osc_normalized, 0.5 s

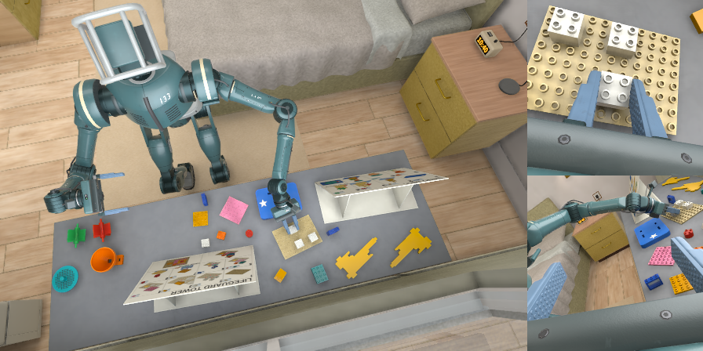R 415 -139 301, 1 99 -11, 95 -4 -30, 110. L 621 433 34, 71 16 -68, 22 -97 0, 30. Base. Camera 827 287 1256, -36 6 -93, 21 98 -2

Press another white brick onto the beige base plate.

[0.000, 0.000, 0.000, 0.000, 0.000, 0.000, -1.00, -0.006, 0.004, -0.080, 0.000, 0.016, -0.001, 0.68, 0.000, 0.000, 0.000]
